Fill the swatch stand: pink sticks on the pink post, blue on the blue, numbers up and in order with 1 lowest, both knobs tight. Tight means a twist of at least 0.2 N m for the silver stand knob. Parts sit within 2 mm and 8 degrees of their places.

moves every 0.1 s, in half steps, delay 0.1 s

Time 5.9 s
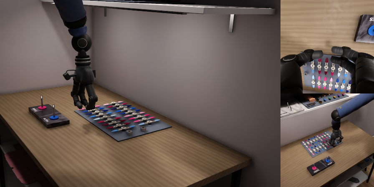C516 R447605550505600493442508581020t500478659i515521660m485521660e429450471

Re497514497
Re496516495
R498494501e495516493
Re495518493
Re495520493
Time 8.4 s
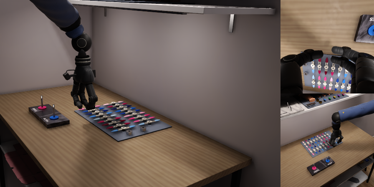C516 R447605550505600493442508581020t500478659i515521660m485521660e413474458

R496498500e488530496
Re490524497
Re494520500
R498498501e496516501
Re498516501
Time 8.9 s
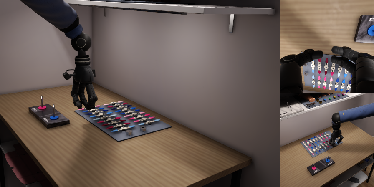C516 R447605550505600493442509581020t500478659i515521660m485521660e410479457

hold
Re501512502
hold
hold
hold
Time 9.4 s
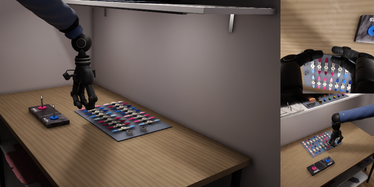C516 R447605550505600493442509581020t500478659i515521660m485521660e409480457

hold
hold
hold
R510506509e519526505
R526516518e534546515
R546530529500502500500e537548535
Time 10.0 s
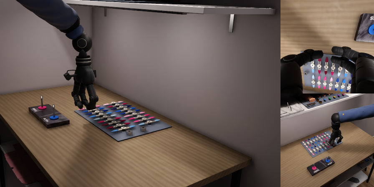C516 R450607552505600493442509581020t500478659i515521660m485521660e412484458

R560536539e542554546
R568540547e545562555
R572544547e539560562
R569544546e527548564
R564542542e529554557
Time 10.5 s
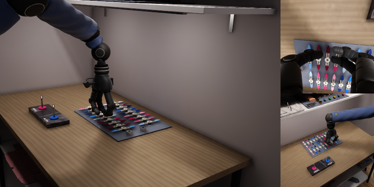C516 R469619564504600493443508581020t500478659i515521660m485521660e421497473

R548532530e528554538
R531524520e524548523
R513516510e517534511
R501514504
hold
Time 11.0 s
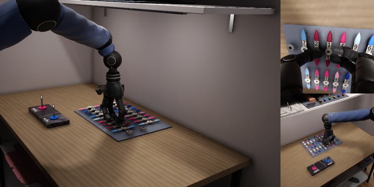C516 R475625568505600493443508581020t500478659i515521660m485521660e426506479

hold
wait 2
R497498499500502500500
hold
hold
R496498500
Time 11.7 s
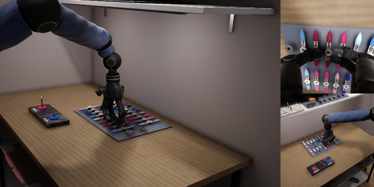C516 R475626568505600493443508582020t500478659i515521660m485521660e426506478

R496500500
hold
hold
hold
hold
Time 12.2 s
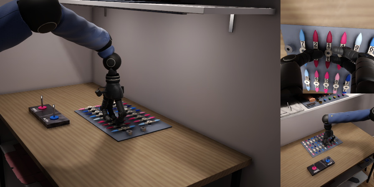C516 R475626568505600493443509582020t500478659i515521660m485521660e426507478

hold
R496494500
hold
R496494500
hold
hold
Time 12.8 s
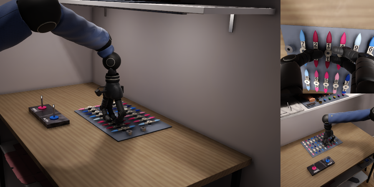C516 R475626568505600493443508582020t500478659i515521660m485521660e426506478

R498502501t500504500i500497500m500497500
R499506503t500505500i500495500m500495500
Rt500505500i500495500m500495500
Rt500504500i500495500m500495500
Rt500499500i500499500m500499500
Rt500501499i500498499m500498499
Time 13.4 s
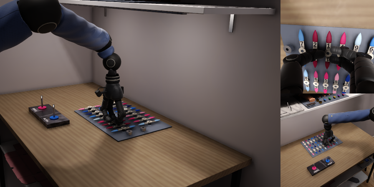C516 R475627568505600493443508582010t500483659i515515660m485515660e426507478

Rt500504497i500497498m500497498
Rt500506497i500495498m500495498
R497494499
R497488499
R497480499
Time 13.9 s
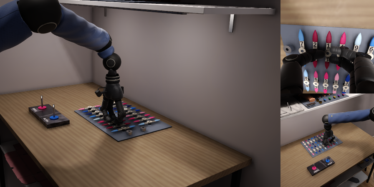C516 R475626568505600493443508582010t500483659i515515660m485515660e426506478

R496472501
R482466503
R464466506
R433464509500498500500
R411462513
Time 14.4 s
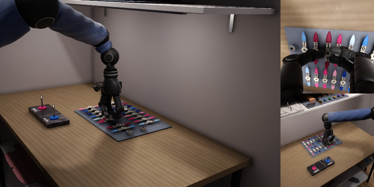C516 R470620568505600493443509582010t500483659i515515660m485515660e423501476

R397462517500498500500e490480491
R393462518500496500500e489480494
R393464516e489480498
R393464516499496503500e487482501
R394464516e493488503
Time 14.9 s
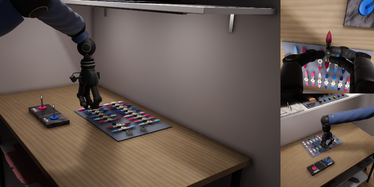C516 R441610573506600493441509580010t500483659i515515660m485515660e419494474

R403468514499498503500e498498505
R425472512e501502504
R448482510e504508505
R472488505e505506502
hold
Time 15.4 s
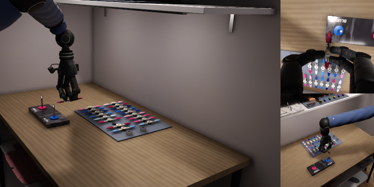C516 R425604575506600493440509579010t500483659i515515660m485515660e418493475

hold
hold
hold
R499498498 B500500501
R500498494 B499500502
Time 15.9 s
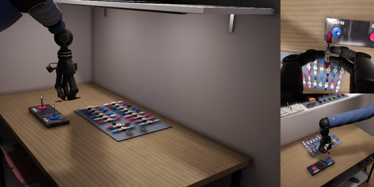C516 R424604575505600493440509579010t500483659i515515660m485515660e419493475

R505498490 B499501504
R508496486500502500500 B499501506
R511496483500504500500 B498501507
R513496478500504500500 B497501509
R515496473499504498500 B497502511
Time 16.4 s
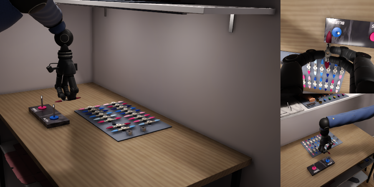C516 R424604575505600493440508579010t500483659i515515660m485515660e419494474

R518496469499506498500 B497502513
R520498469500506500500e511516468 B497502514
R522498463500506500500e513518463 B496503515
R527498459500506500500 B496503516
R526496457499508498500 B495503518
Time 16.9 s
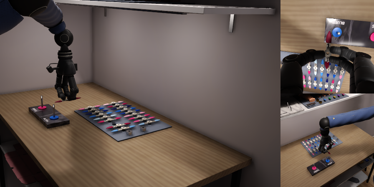C516 R425604575505600493440508579010t500483659i515515660m485515660e419496474

R527496453499508498500 B495503519
R528498450499508498500 B495503520
R532496449500508500500e511520451 B495503521
R535498446498510501500e513522450 B494503522
R536498443498510501500 B494504523
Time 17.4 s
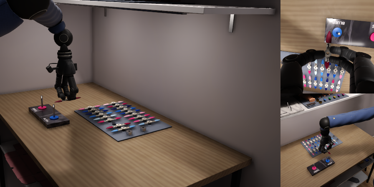C516 R425604574505600493440508580010t500483659i515515660m485515660e420499473

R536496443499510498500 B494504524
R536496443499510498500 B494504524
R539496440499510498500 B493504525
R538496438500510500500 B493504525
R538496438500510500500 B493504526
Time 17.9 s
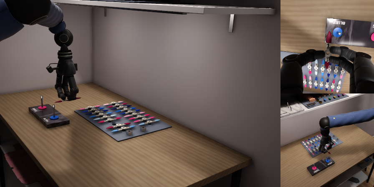C516 R425604574505600494440508580010t500483659i515515660m485515660e420501472

R538498438499510498500e502508444 B493504526
R538498438497510499500e497500448 B493504526
R538496438497510499500e496500446 B494504525
R538496438499510498500e498504445 B494504525
R539496440499510498500e498504445 B494503525
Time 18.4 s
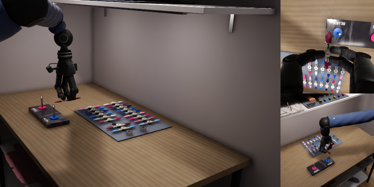C516 R425604574505600493440509579010t500483659i515515660m485515660e418502472

R537496440500510500500e497502448 B493503525
R535496441500510500500e497502449 B493504524
R533496442499510498500e496502452 B494504523
R533496446499510498500e497502454 B495504522
R533498448497508499500e497502458 B494503522
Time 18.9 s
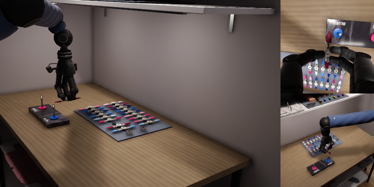C516 R425604574505600494440508580010t500483659i515515660m485515660e416502472

R532496449497508499500e497502458 B494503521
R528496450499508498500e497504460 B495503519
R527496455500508500500e498502462 B496503518
R525496460500508500500e498502467 B496503517
R524496463499506498500e497502469 B496503516
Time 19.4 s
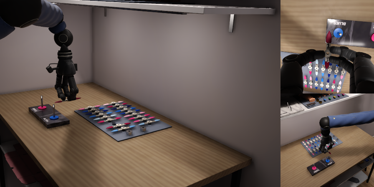C516 R425604573505600493440508580010t500483659i515515660m485515660e414502472

R520496464499506498500e497502471 B496502515
R517496467e499502475 B496502513
R517498472500504500500e498502479 B497502512
R514498475500504500500e500504483 B497502510
R510496481499504498500e499504487 B498501508
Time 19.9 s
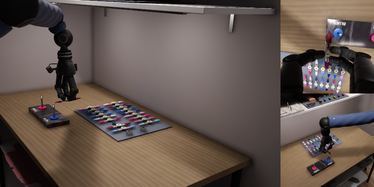C516 R425604574505600494440508580010t500483659i515515660m485515660e412502472

R508496482e501504491 B498501506
R506496487500502500500e502504493 B499501505
R503496492500502500500 B499500504
hold
hold
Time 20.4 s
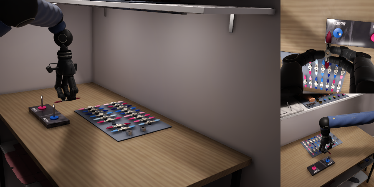C516 R425604574505600493440509580010t500483659i515515660m485515660e411502472

R497496497
hold
hold
hold
R485498510e490480513
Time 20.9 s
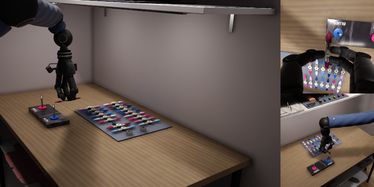C516 R425604573506600493440509580010t500483659i515515660m485515660e411502472

R469498521e476456527
R450496537e464434544
R437498548e454424559
R428498556e455432565
R422500558e471460563
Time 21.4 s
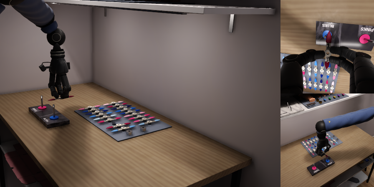C516 R412605583506599492440510580010t500483659i515515660m485515660e401485485

R421500561503498501500
R421500561
R424500558e502508555
R430498553e503510551
R447498540
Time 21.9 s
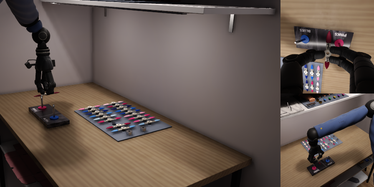C516 R393606599506600493440510579010t500483659i515515660m485515660e397481501

R463496525
R479496512
hold
R497498499501500502500
hold
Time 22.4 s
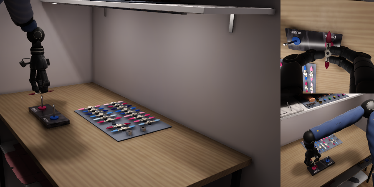C516 R388606602506600493439509579010t500483659i515515660m485515660e396481505

hold
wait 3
R499506498
R499512498
R497512497
R497504499
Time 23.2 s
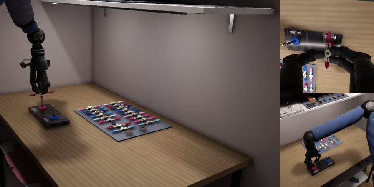C516 R388608602505600493439509579010t500483659i515515660m485515660e397482506

R497502499
R497506499
R497518499
R497526499
R497530499
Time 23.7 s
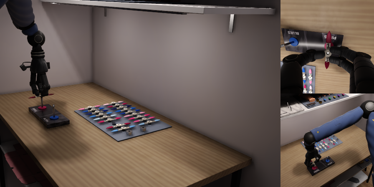C516 R388612602505600493439509579010t500483659i515515660m485515660e398483507

R497530499
R497528499
R497528499
R497530499
R497528499
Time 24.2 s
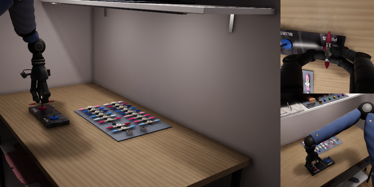C516 R388620602505600493439509579010t500483659i515515660m485515660e400487510

R499516498
hold
hold
R497496499500502500500t500504498i500496498m500496498
R497496499500504500500t500501499i500499499m500499499
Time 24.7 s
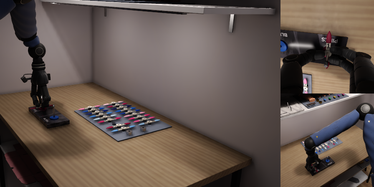C516 R388623602505600493440509579010t500483659i515515660m485515660e401488511

R497496499500504500500t500499500i500501500m500501500
R497494499t500498500i500502500m500502500
R497478499t500496500i500504500m500504500
R497456499t500496500i500505500m500505500
R497436499t500497500
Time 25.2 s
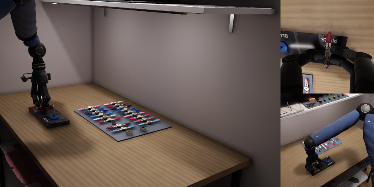C516 R388619602505600493441509580016t500479659i515518660m485518660e400487509

R501428497
R518434491
R538448481
R567476467
R590500456
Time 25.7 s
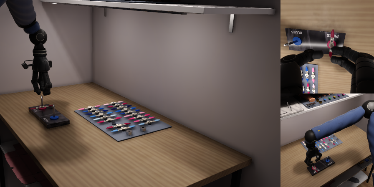C516 R396606598505600493441508580020t500478659i515521660m485521660e398482500

R600512453
R601514452499502498500
R599514451
R599516451
R599516451e503504481
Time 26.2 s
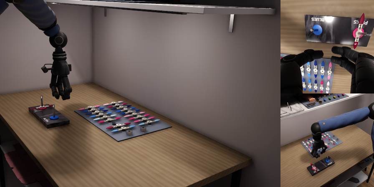C516 R422610587504600493442508581020t500478659i515521660m485521660e404489488

R600516453499500496500e497496488
R600512453e505506490
R601516452
R603516449
R601516450
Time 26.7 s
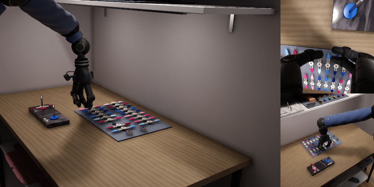C516 R446614576504600493442508581020t500478659i515521660m485521660e405491483

R600514453499502496500
R598514453
R594516455
R587520458
R567522467
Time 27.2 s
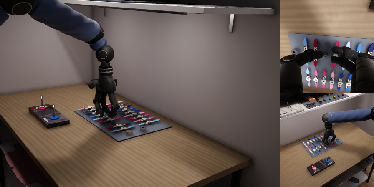C516 R472619564505600492443509581020t500478659i515521660m485521660e409497483

R543520479
R519518488
R502514495
R497508499
hold
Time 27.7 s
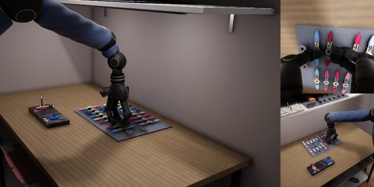C516 R481625560505600492443509581020t500478659i515521660m485521660e411500483

hold
hold
R496500500500502500500
R494502500
R496502501500502500500
hold
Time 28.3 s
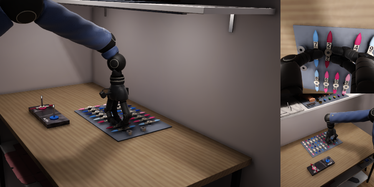C516 R480626560505600492444510582020t500478659i515521660m485521660e412501484

R497496499
hold
hold
hold
R499500498t500507500i500495500m500495500
R499502498
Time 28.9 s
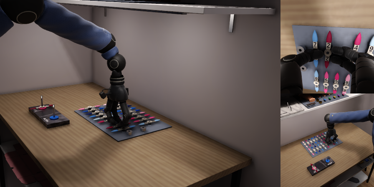C516 R480626560505600492444510582018t500479659i515520660m485520660e412501484

Ri500495500m500495500
R497498499t500500499i500499499m500499499
Rt500501499i500498499m500499499
hold
Rt500502499m500499499
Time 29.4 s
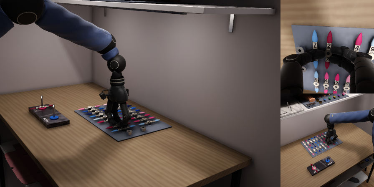C516 R480627560505600492444510582010t500484658i515516660m485516660e412502484

R497496499
R497492499
R497486499i500498499
R497478499m500498500
R496472500
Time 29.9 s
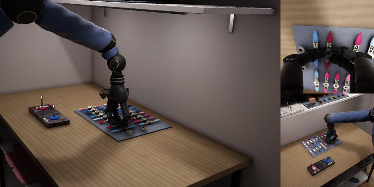C516 R480625560505600492444510582009t500484658i515516660m485516659e411501483

R481466505
R463466515t500502499e490482506
R436464527e485476506
R412464539
R399464544m500498499
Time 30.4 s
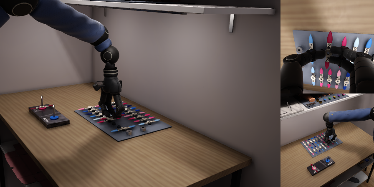C516 R466616567506599492444510582009t500484658i515516660m485515660e407494483

R398464546501498502500
R398462546
R398464546501498502500t500503499i500497499
R395464545501496502500m500498499
R395464545m500497499
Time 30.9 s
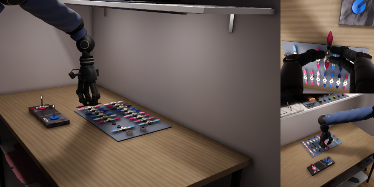C516 R439607579506600492442510581009t500484659i515516660m485515660e402487484

R394468548t500504498i500496499
R394476548499498503500t500505497m500496498
R394486548t500506497i500495498
R392494549501498502500
R392502549501498502500
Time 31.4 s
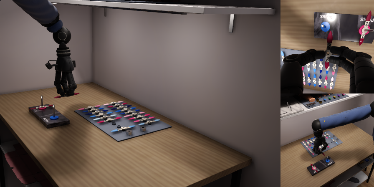C516 R412604591507599492441511580009t500484659i515516660m485515660e398481493

R394504548
R396506547501498502500
R403506544t500505497i500496498
R425512534
R450516522e512518525
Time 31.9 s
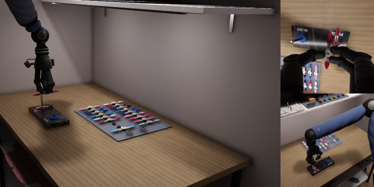C516 R390607601507599492440511579009t500484659i515516660m485515660e393478506

R476510509e518522508
hold
Ri500496499
hold
hold
